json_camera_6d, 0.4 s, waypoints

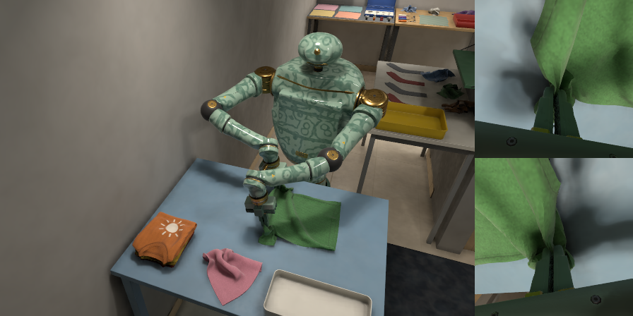R 174 120 1529, 23 77 59, -89 -8 45, 3. L 107 253 1357, 21 82 53, 94 -1 -34, 4. Base. Camera 1072, -2 -80 -60
{"right": {"position": [0.174, 0.120, 1.529], "rotation": [-0.396, 0.632, -0.666, -0.888, -0.079, 0.453], "gripper": 0.003}, "left": {"position": [0.107, 0.253, 1.357], "rotation": [0.276, -0.573, 0.772, 0.939, -0.012, -0.345], "gripper": 0.004}, "base": [0.000, 0.000, 0.000]}

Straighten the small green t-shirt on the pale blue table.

{"right": {"position": [0.166, 0.131, 1.542], "rotation": [-0.397, 0.631, -0.667, -0.887, -0.076, 0.456], "gripper": 0.000}, "left": {"position": [0.100, 0.264, 1.369], "rotation": [0.270, -0.567, 0.778, 0.940, -0.019, -0.340], "gripper": 0.006}, "base": [0.000, 0.000, -0.001]}
